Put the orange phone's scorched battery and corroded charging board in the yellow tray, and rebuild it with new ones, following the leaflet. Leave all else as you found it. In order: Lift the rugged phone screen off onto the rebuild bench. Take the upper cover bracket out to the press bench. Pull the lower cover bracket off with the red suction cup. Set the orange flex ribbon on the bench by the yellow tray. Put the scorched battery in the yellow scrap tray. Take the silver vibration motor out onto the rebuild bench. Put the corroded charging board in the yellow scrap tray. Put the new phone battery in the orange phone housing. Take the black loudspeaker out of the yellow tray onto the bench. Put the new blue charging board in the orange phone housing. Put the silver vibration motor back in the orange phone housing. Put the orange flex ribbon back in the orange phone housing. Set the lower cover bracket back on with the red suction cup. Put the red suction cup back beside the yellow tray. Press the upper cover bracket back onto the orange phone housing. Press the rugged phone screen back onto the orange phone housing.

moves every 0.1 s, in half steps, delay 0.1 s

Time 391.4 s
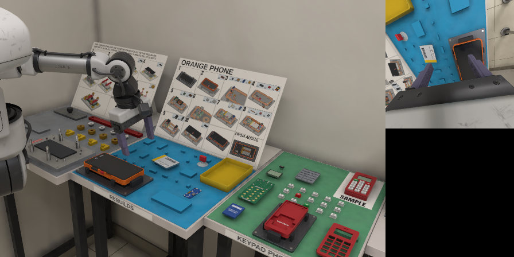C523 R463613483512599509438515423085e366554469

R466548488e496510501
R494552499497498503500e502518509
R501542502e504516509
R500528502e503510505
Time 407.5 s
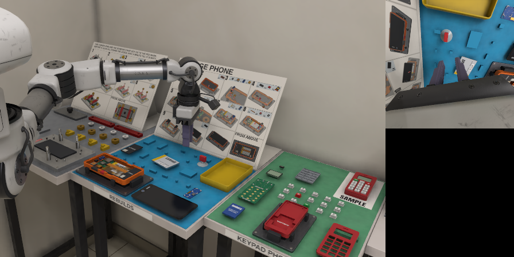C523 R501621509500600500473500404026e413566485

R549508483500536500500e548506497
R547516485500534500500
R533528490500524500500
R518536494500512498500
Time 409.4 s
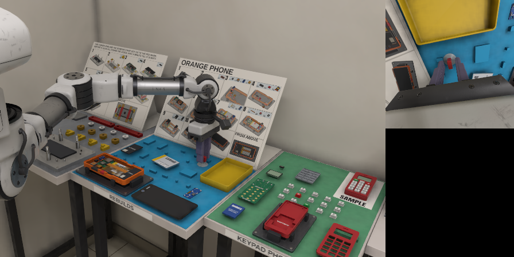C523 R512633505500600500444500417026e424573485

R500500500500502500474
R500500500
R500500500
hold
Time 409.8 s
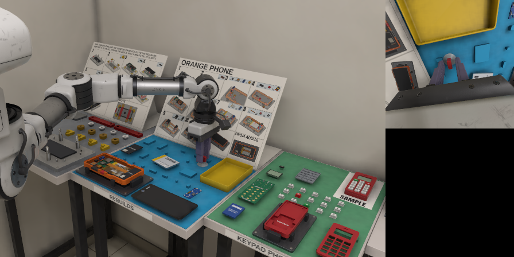C523 R512633505500600500443500418026e424573485

hold
hold
hold
hold
R500474500e499482498
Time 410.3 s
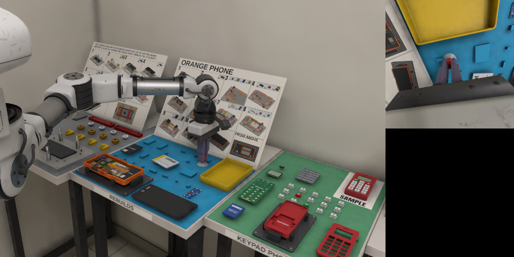C523 R512633505500600500443500418009e424574485

R500448500e497468495
R495428497e495460495
R484432490e483464496
R455452473e449474500
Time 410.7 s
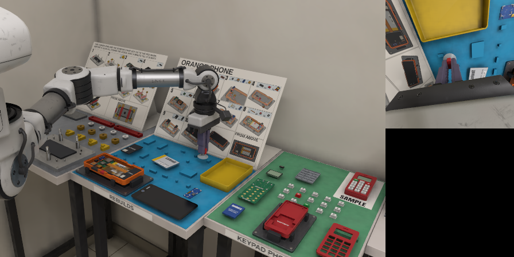C523 R512624505500600500444500417009e424568485

R426474457e419478501
R408492447500502500500e397488500
R403498444e396492495
R399502443498502501500e398494490
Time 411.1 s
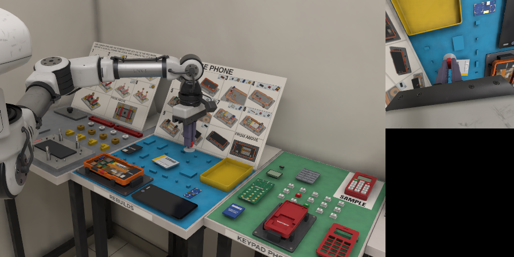C523 R499617498501600501443501418009e409563485

R399502443498502501500e397496483
R399502441498502501500e398498478
R401502441500502502500e402500472
R403506444500502502500e407502467
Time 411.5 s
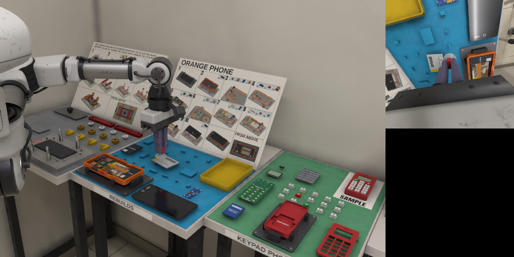C523 R478617486501600501442501418009e387562482

R410510447e414504465
R437524462498502501500e440512475
R468536480e472516489
R489530493
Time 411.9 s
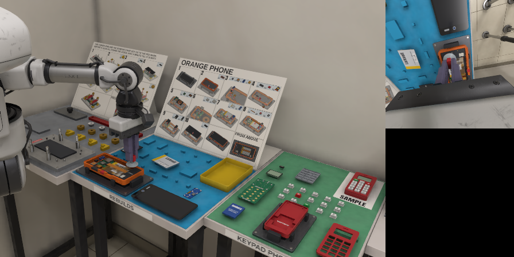C523 R461619476500600501441501419009e370563475

hold
hold
hold
hold
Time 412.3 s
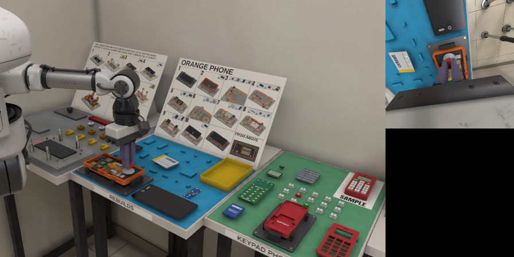C523 R459623475500600500441500419009e369565475

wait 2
R502506500
R502512500
R502516500
R500512498
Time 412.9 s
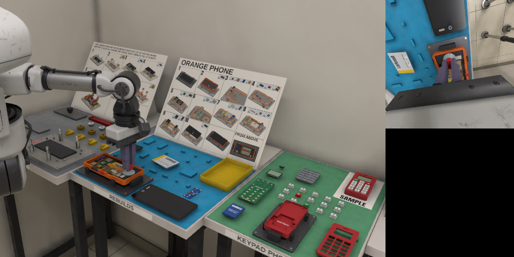C523 R460625475500600500441500419009e369565475

R500510500
hold
hold
R500504500
R500494498
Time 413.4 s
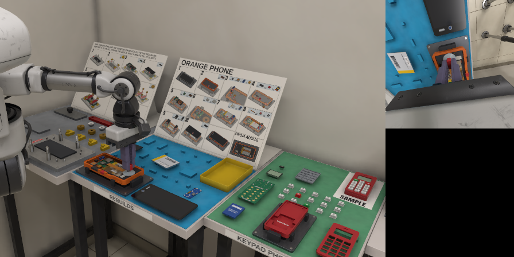C523 R460625475500600500441500419009e369566475

R502484500
R501472504
R503466523
R507464549e508482500
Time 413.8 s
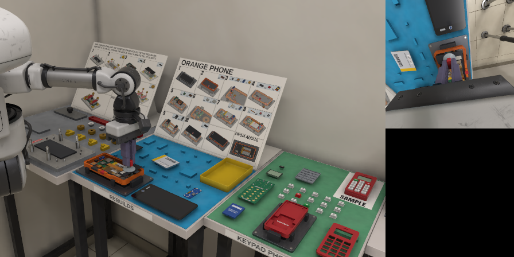C523 R460621476500600500441500419009e369565475

R512476577
R514490596
R515500607e527508515
R515500609502500499500e529508515
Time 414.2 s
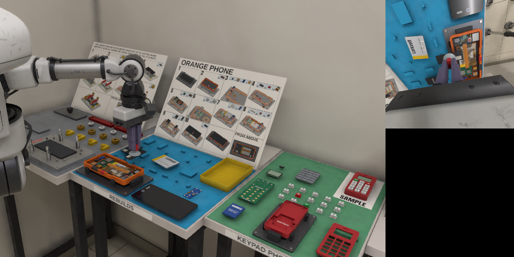C523 R462617492500600499441499419009e373564476

R513502606e533508516
R513510598e535512517
R510532570e524516512
R505552540
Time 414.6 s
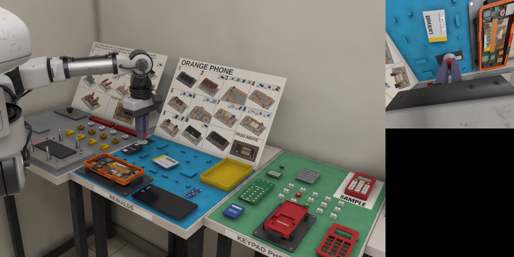C523 R465618513500600500441500419009e380566480

R502556517
R501548506
R500536500
R500522498
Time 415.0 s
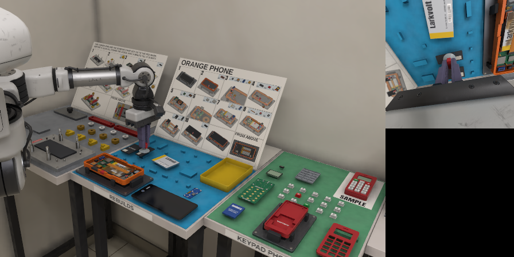C523 R465629516500600500441500419009e382571481

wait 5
R500504500500500500517
hold
hold
hold
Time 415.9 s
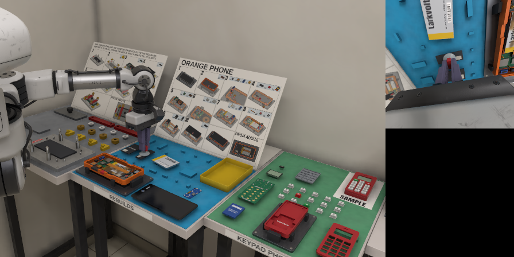C523 R465631516500600501441501419009e381573482

hold
hold
R500498500
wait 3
R500488500
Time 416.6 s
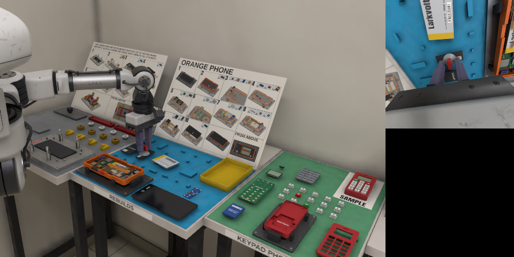C523 R465631516500600501441500419026e381573482

R498476500
R497458495500494500500e499472496
R496448491500486502500
R492456484499476504500
